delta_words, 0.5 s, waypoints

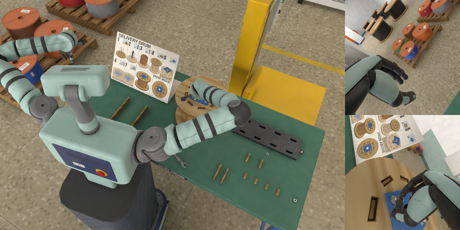R 95 1079 874, 8 100 5, -11 -4 99, 3, tips 15 28 90, 16 49 92, 5 38 53. L -527 941 1005, 0 100 0, 73 0 -68, 27, tips 13 -20 104, 18 -59 105, 3 -59 105. Base. Camera 1289, -1 82 57, 100 1 0

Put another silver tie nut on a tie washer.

R left 1 down 4 away 3 tipaway 1 tipright 2 close 3t500505498i501494497m500500500 L right 0 open 1t500500500m500501500 B500500500
